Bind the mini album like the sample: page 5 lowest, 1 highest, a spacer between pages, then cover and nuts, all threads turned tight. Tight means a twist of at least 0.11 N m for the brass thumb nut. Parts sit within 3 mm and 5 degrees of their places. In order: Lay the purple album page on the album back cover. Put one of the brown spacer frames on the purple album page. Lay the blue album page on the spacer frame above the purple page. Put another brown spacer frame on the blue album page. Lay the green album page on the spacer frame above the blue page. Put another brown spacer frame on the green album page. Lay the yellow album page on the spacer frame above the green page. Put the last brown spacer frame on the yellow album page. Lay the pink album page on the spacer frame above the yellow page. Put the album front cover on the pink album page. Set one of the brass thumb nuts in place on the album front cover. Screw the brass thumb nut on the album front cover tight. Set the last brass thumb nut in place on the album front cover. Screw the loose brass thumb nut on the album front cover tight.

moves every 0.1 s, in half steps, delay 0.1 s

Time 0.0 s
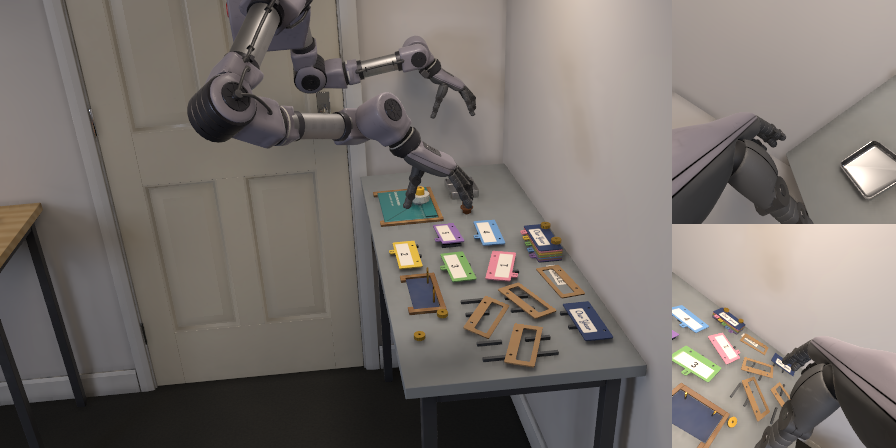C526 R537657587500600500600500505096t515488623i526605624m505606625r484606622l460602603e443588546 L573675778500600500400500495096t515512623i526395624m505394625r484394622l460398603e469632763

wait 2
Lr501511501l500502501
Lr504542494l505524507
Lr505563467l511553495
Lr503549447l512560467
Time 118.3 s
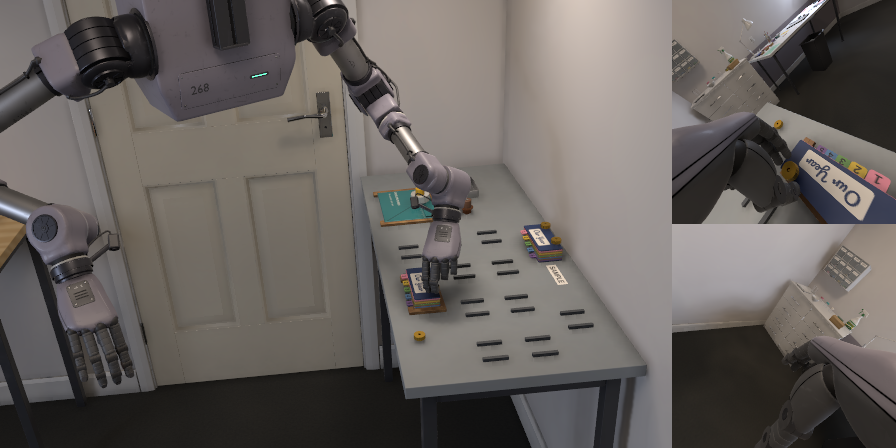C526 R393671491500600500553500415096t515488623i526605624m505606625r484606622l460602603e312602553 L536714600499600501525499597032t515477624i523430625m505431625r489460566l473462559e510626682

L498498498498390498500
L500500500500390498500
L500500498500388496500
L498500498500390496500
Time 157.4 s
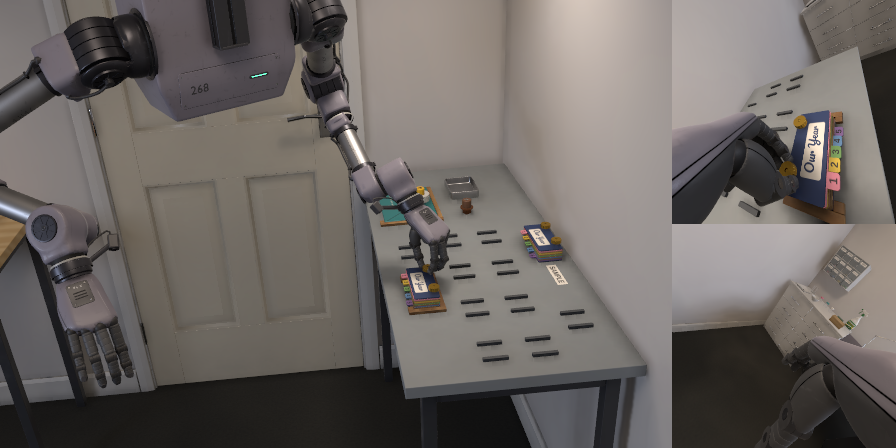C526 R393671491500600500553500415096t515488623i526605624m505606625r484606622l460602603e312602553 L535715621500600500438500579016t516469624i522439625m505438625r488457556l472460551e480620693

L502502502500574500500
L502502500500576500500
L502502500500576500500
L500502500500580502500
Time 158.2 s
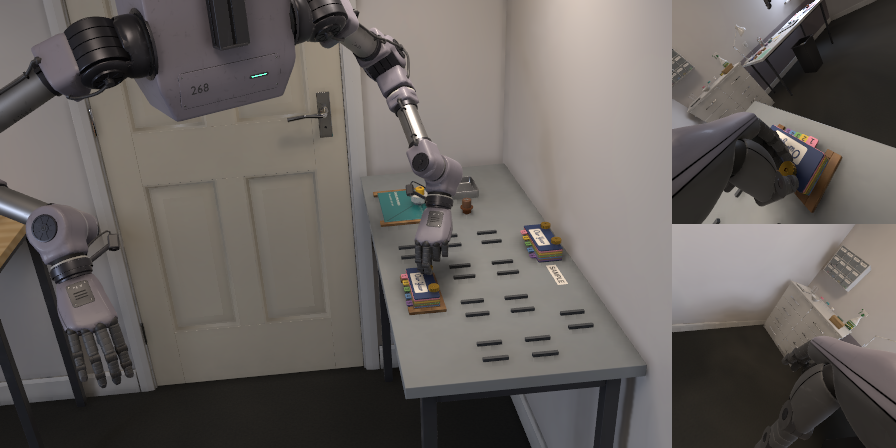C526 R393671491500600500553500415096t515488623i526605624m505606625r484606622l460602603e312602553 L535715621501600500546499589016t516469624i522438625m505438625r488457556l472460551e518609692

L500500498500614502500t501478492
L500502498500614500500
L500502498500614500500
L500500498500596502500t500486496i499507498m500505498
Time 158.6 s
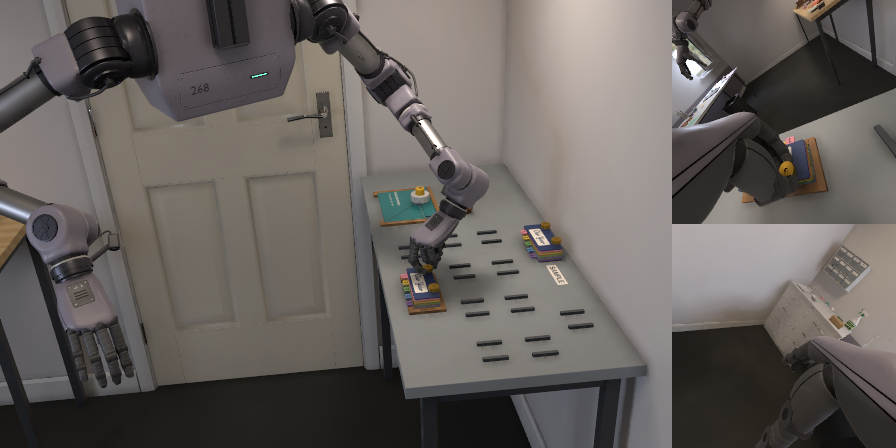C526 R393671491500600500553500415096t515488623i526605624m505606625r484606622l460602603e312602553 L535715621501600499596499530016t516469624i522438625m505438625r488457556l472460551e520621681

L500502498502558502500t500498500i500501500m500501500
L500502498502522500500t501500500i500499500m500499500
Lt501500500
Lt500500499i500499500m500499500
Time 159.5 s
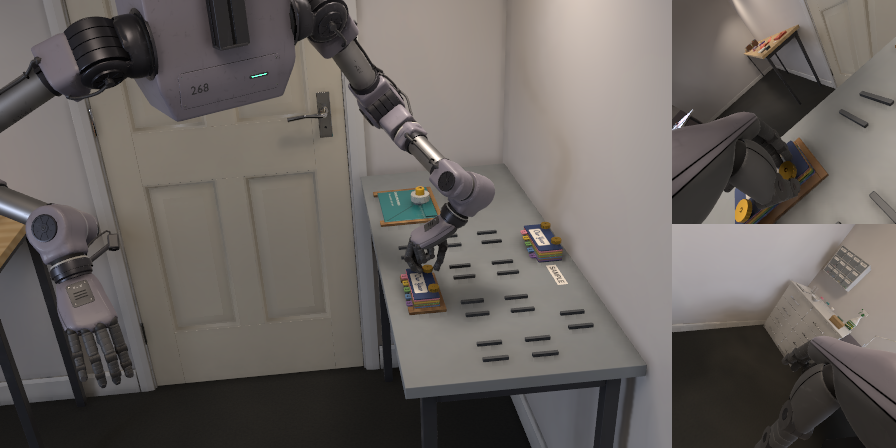C526 R393671491500600500553500415096t515488623i526605624m505606625r484606622l460602603e312602553 L535715621500600500600500494027t516475624i522433626m505433625r488457557l472460552e515632672

L500494500500480500500r500501505l500501504
L500490502500458500500r500501505l500501504
L500492502500426500500r500501504
L500496502500400500500
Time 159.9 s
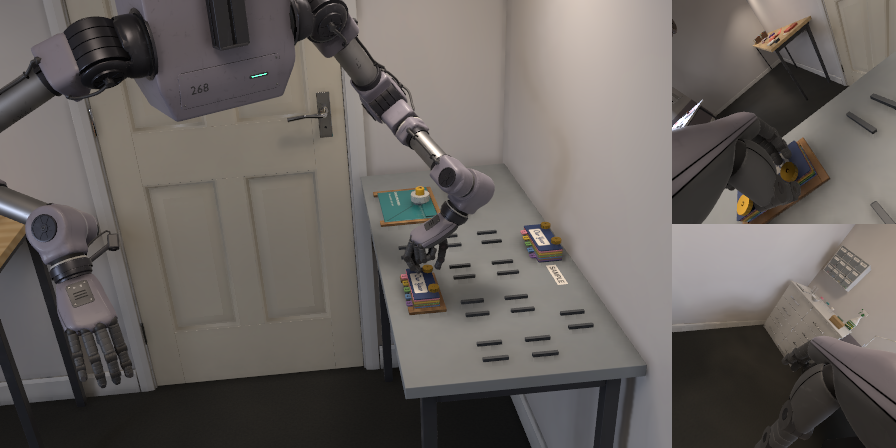C526 R393671491500600500553500415096t515488623i526605624m505606625r484606622l460602603e312602553 L535714621500600500600500508032t515477624i523430626m505430625r489459564l473462558e518628675

L500500500500388500500
L500500500498384500500
L500500500498384500500
L500500502498390500500
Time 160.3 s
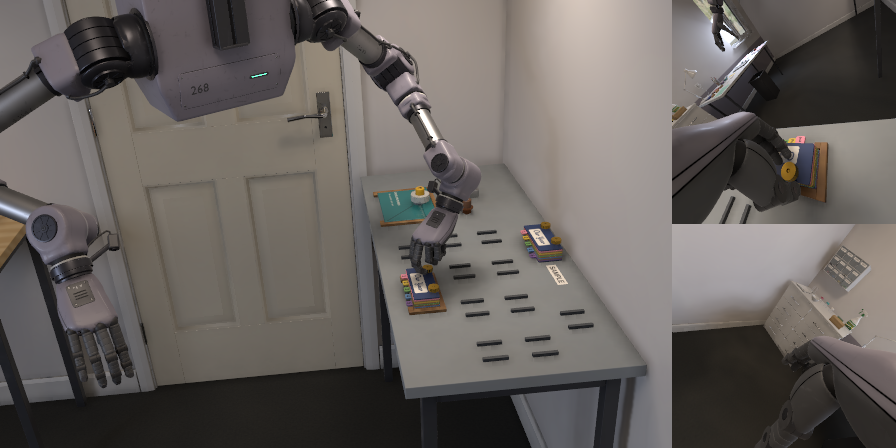C526 R393671491500600500553500415096t515488623i526605624m505606625r484606622l460602603e312602553 L535714621500600501568499573032t515477624i523430626m505430625r489460566l473462559e523612688

L500500500498400500500
L498500500498414498500
L500500498498420498500
L498500498498422498500
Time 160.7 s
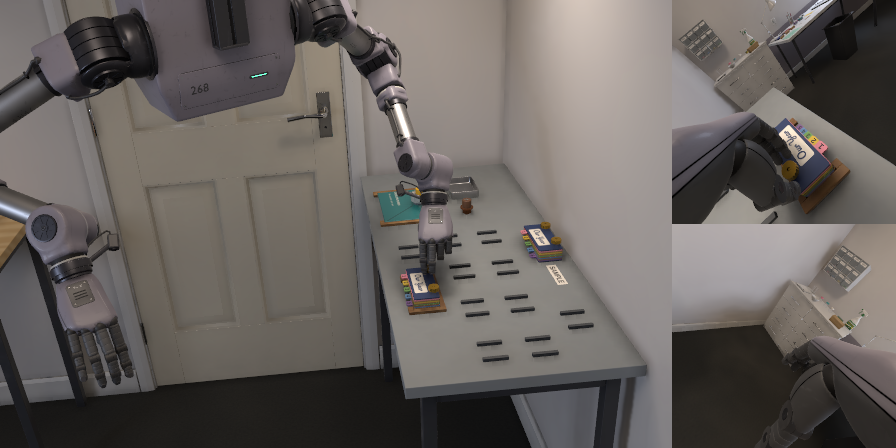C526 R393671491500600500553500415096t515488623i526605624m505606625r484606622l460602603e312602553 L536714621499600501505499600032t515477624i523430626m505430625r489460566l473462559e511609696

L498500498500424498500
L498500500500424498500
L498500498500422498500
L500502498500422498500
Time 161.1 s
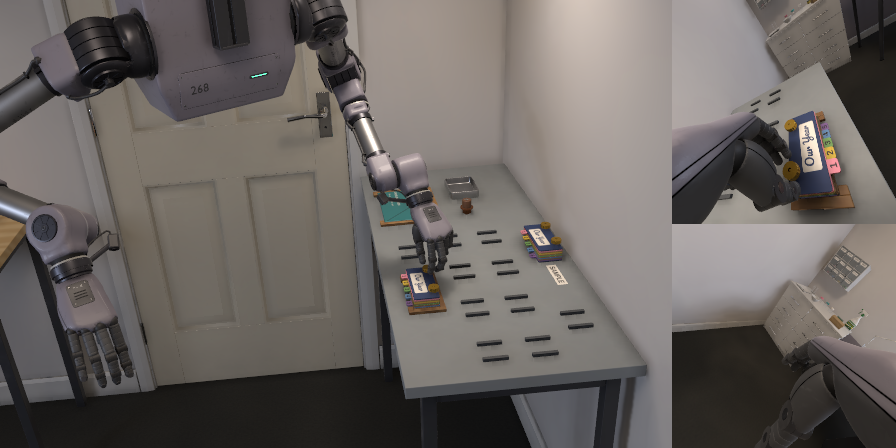C526 R393671491500600500553500415096t515488623i526605624m505606625r484606622l460602603e312602553 L535714621499600500453499588032t515477624i523430626m505430625r489460566l473462559e489616696

L500502498500418498500
L500502498500408498500
L500500498500394498500
L500500498500386498500
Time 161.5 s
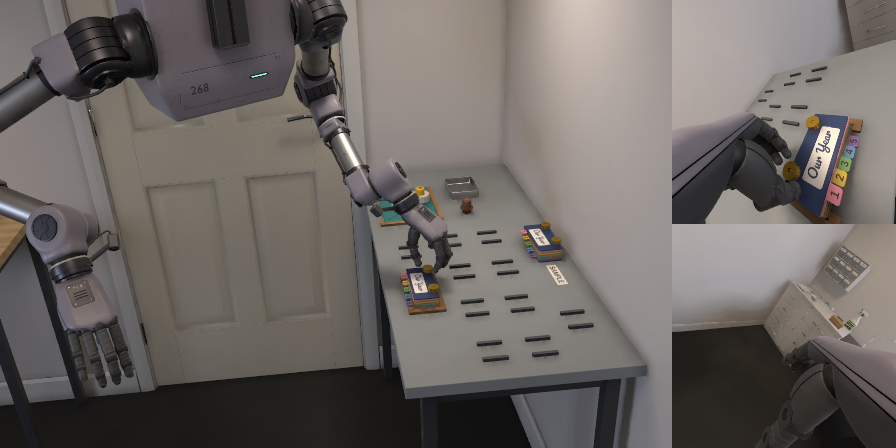C526 R393671491500600500553500415096t515488623i526605624m505606625r484606622l460602603e312602553 L535714621499600500412499548032t515477624i523430626m505430625r489460566l473462559e474623689

L500500500500384500500
L502500500502386500500
L500500498502386500500
L500500498502386502500
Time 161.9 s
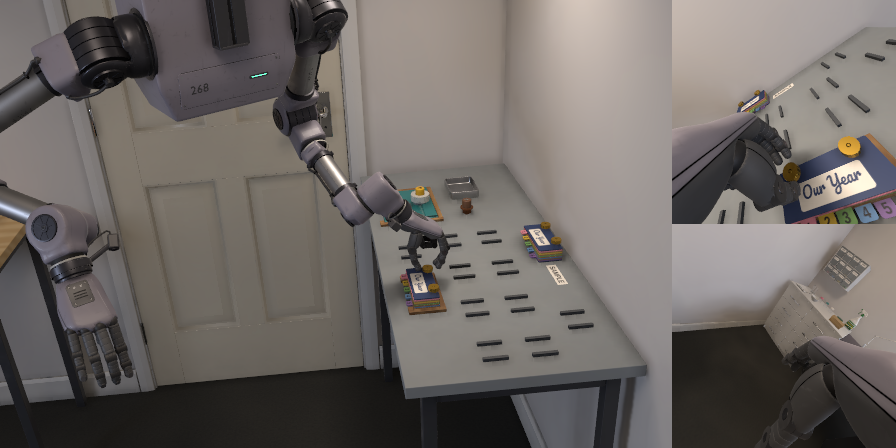C526 R393671491500600500553500415096t515488623i526605624m505606625r484606622l460602603e312602553 L535714621500600499405500469032t515477624i523430626m505430625r489460566l473462559e462635672

L500502500502390502500
L500502500502416502500
L498506500502446502500t500498500i500504499m500502500
L498506500500472502500t500494500i499507499m500505500
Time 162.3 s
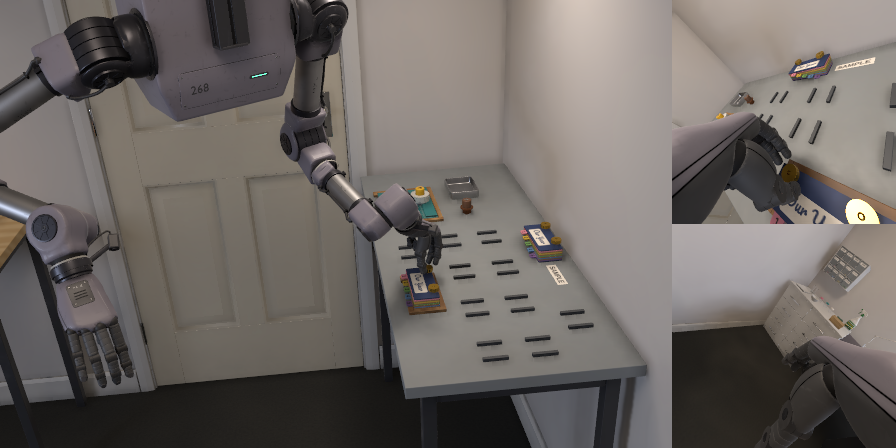C526 R393671491500600500553500415096t515488623i526605624m505606625r484606622l460602603e312602553 L535714621501600500449500414032t515477624i523430626m505430625r489460566l473462559e468645657

L500506500t500491500i499510500m500508500
Lt500495500i500504500m500505500
L500502502502506500500t500501500i500504500m500505500
L500502502502520500500t500498499i500502499m500499500
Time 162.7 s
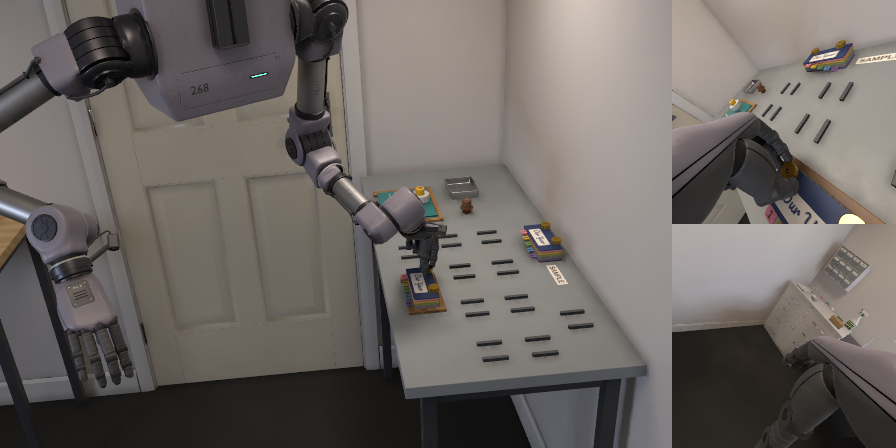C526 R393671491500600500553500415096t515488623i526605624m505606625r484606622l460602603e312602553 L535715621500600500460500408020t515472625i522437626m505437625r489460566l473462559e470646655

L500502500500538500500t501486496i499507498m500504498r500500499l500500499
L500502500498568500500t502475492i499511497m500509496r500500497l500500497
L500502500500594500500t503470489i499515495m500512495
L498500502500608500500r500500497l500500498
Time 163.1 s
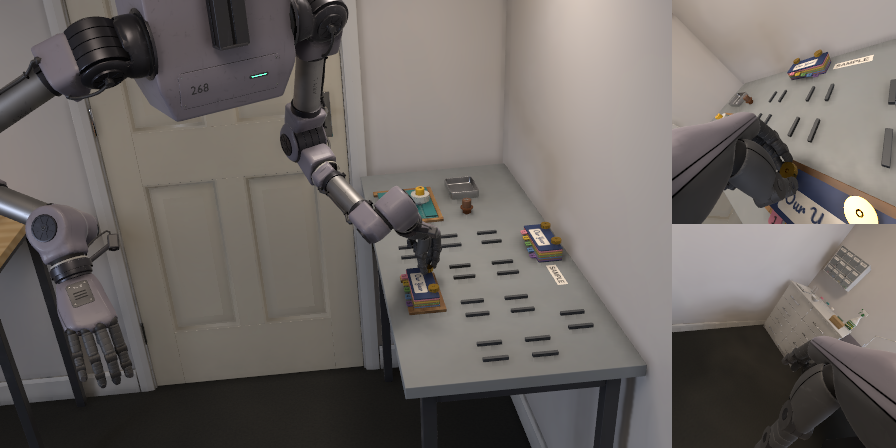C526 R393671491500600500553500415096t515488623i526605624m505606625r484606622l460602603e312602553 L535715621500600500438500422017t515470624i522438625m505439624r489460564l473462558e466644659

L498500502500612500500i499516494r500500497l500500498
L500500502498610500500l500500498
L500500502498608500500t504472489r500500497l500500498
L500500502498606500500l500499498
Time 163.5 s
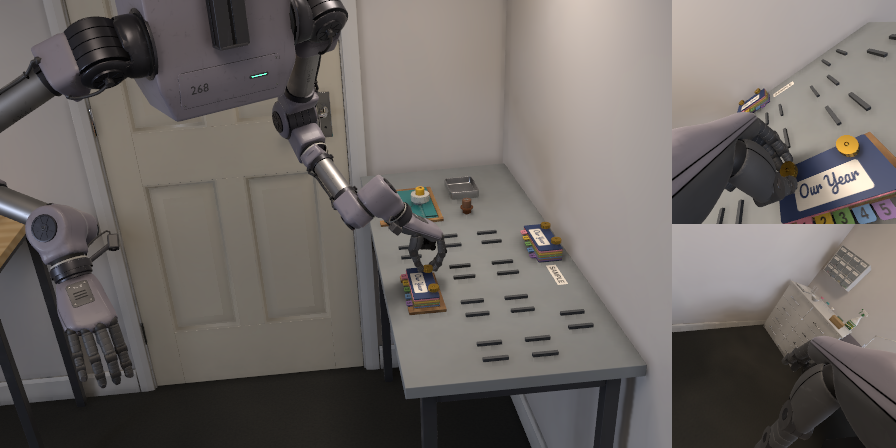C526 R393671491500600500553500415096t515488623i526605624m505606625r484606622l460602603e312602553 L535715621500600501401500487016t514469624i522438625m505440624r489459561l473462555e463634675

L498500500498606500500r500499497l500499498
L498500500498600500500
L498500502498590500500r500499498l500499498
L500500502500584500500
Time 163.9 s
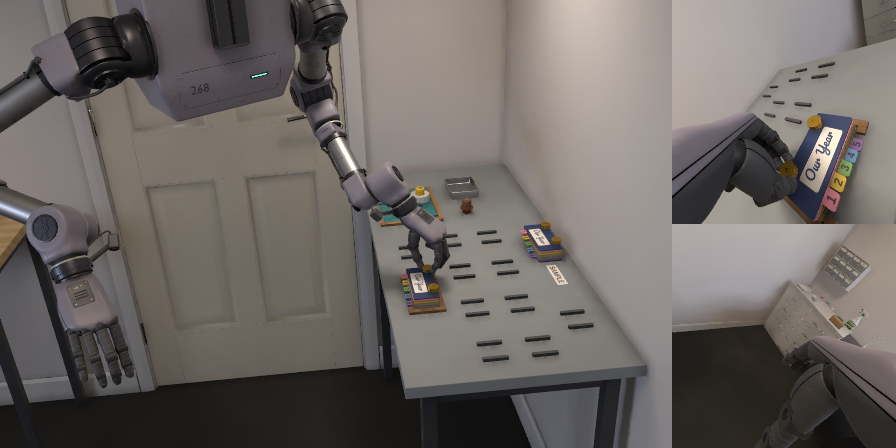C526 R393671491500600500553500415096t515488623i526605624m505606625r484606622l460602603e312602553 L535715621500600500417500556015t514469624i522438626m505440624r488459557l473461553e475623690

L500500502500576500500
L502500500500574500500r500499499l500499499
L502500500500574502500
L500500500500576502500
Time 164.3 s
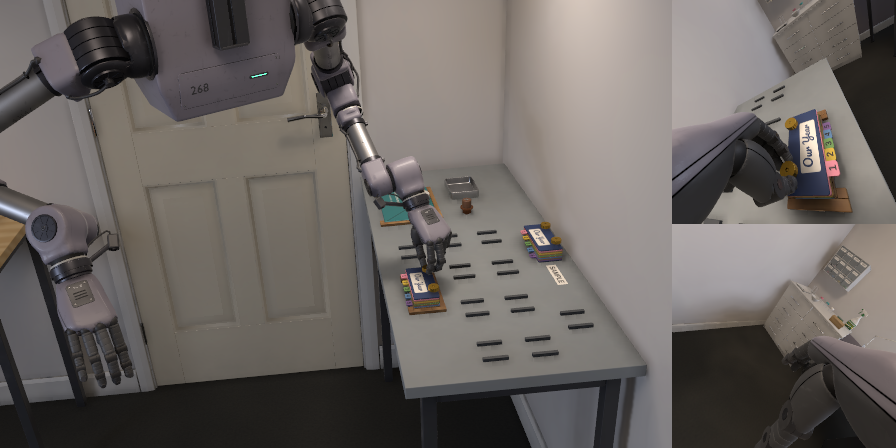C526 R393671491500600500553500415096t515488623i526605624m505606625r484606622l460602603e312602553 L535715621501600500459500591015t514469624i522438626m505440624r488458556l472460551e489617695

L500500502500576502500
L500502502502584502500
L500500500502594502500
L498500500500600502500
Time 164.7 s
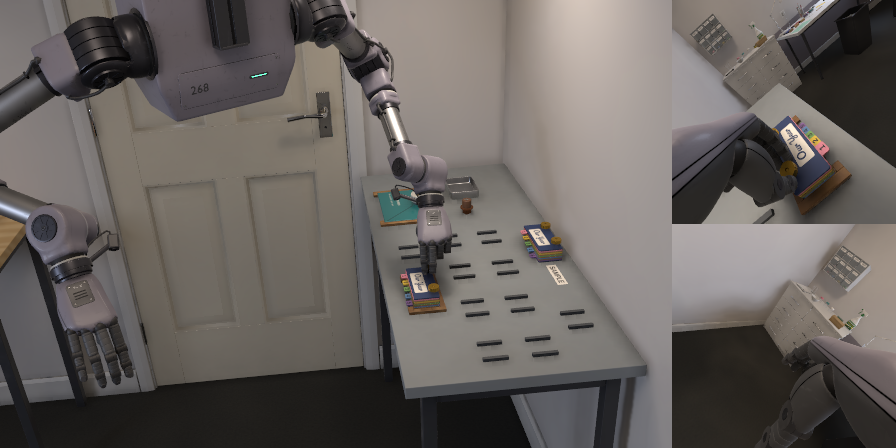C526 R393671491500600500553500415096t515488623i526605624m505606625r484606622l460602603e312602553 L535715621501600500512500599015t514469624i522437626m505440624r488457556l472459550e511610695

L498500500500604502500
L500500500500608502500
L500500500502610502500
L500500500502610502500
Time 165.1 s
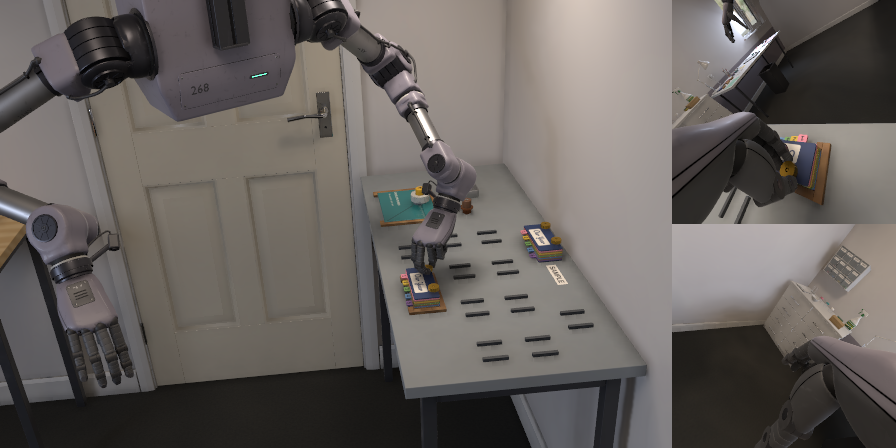C526 R393671491500600500553500415096t515488623i526605624m505606625r484606622l460602603e312602553 L535715621501600499575500567015t514469624i522438626m505440624r488457556l472459550e522614686

L500500500502608502500
L500500500502588502500t503486496i499509498m500505498
L500500500502546500500t501500500i500501500m500501500
L500500502502516500500t500501500i500499500m500499500
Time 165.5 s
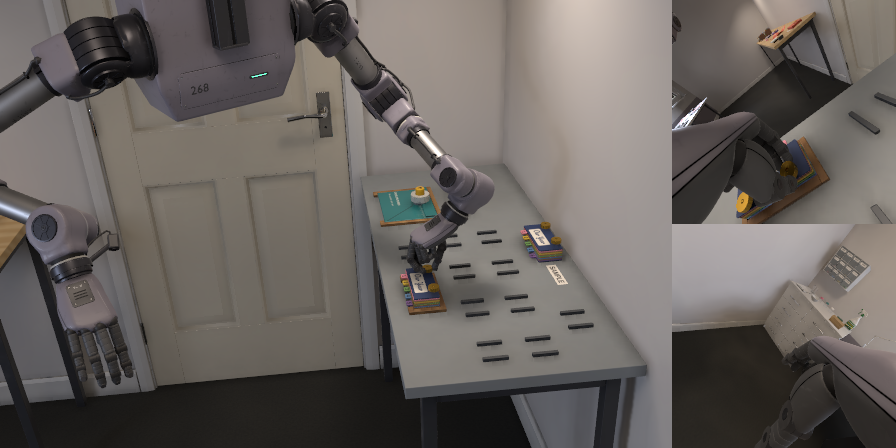C526 R393671491500600500553500415096t515488623i526605624m505606625r484606622l460602603e312602553 L535715621500600499600500501016t515469624i522437626m505440624r488457556l472459550e516630674

hold
Lt499500500i500499500m500499500
Lm500499500
Lt499504500i500495500m500495500r500500501
L500500500t500506499i501494499m500491500r500502505l500501504
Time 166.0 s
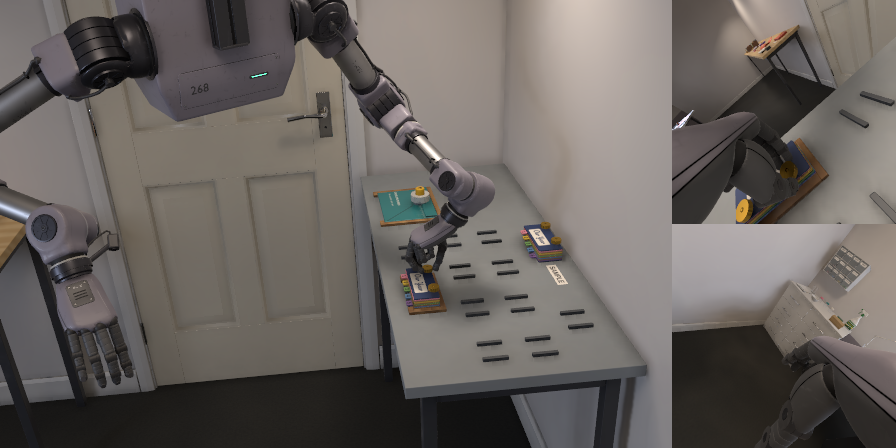C526 R393671491500600500553500415096t515488623i526605624m505606625r484606622l460602603e312602553 L535715621500600500600500494020t514472625i522435626m505438625r488457556l472459550e515631672

Lt501505499r500503506
Lt501502500i500498500m500496501r500502507l500501504
Lr500500505l500501504
L500500498m500501500r500500504l500501504
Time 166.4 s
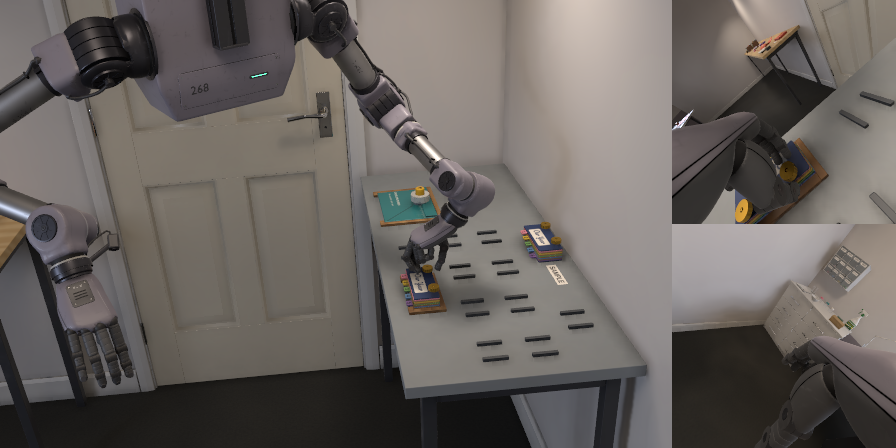C526 R393671491500600500553500415096t515488623i526605624m505606625r484606622l460602603e312602553 L535715621500600500600500494033t515477624i523429625m505429625r489460562l472461554e515631672

Li500501500l500501504
Ll500501502
Ll500501501
hold
L500498500500498500500
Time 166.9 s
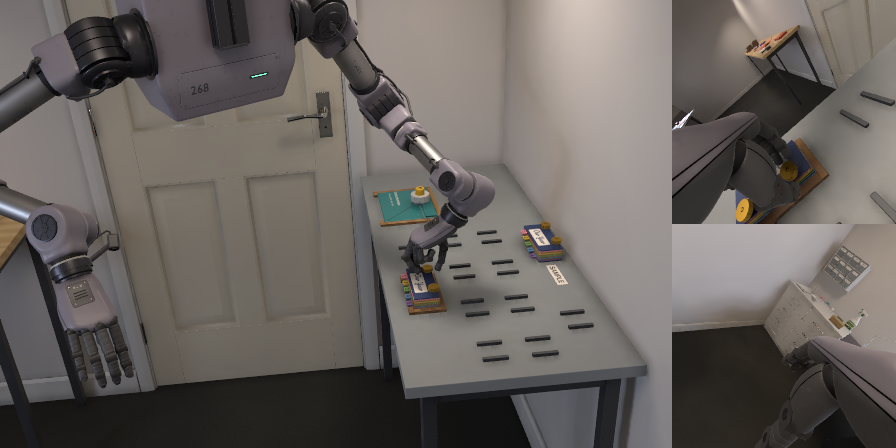C526 R393671491500600500553500415096t515488623i526605624m505606625r484606622l460602603e312602553 L535715621500600500600500494032t515477624i523430626m505430625r489460566l473462559e515632672

L500494500500484500500
L500490500500464500500
L500492502500432500500
L500496502500404500500
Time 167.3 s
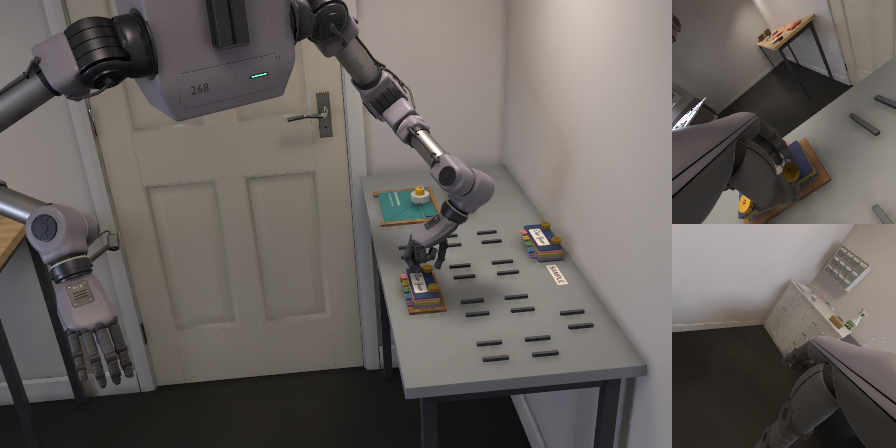C526 R393671491500600500553500415096t515488623i526605624m505606625r484606622l460602603e312602553 L535714621500600500599500511032t515477624i523430626m505430625r489460566l473463559e517628675

L500498502500388500500
L500500500500386500500
L500500500498384500500
L500500500498386500500
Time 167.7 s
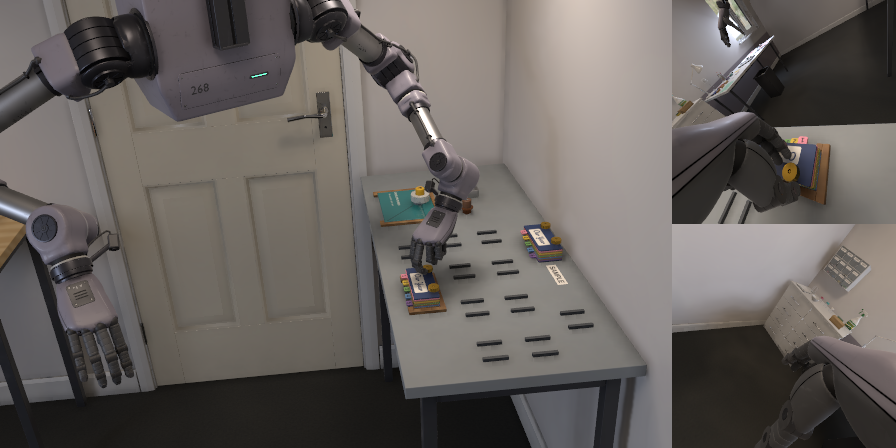C526 R393671491500600500553500415096t515488623i526605624m505606625r484606622l460602603e312602553 L535714621500600501564499577032t515477624i523430626m505430625r489460566l473463559e523612687

L500500500498398498500
L498500498498410498500
L498500498498420498500
L500500500498422498500
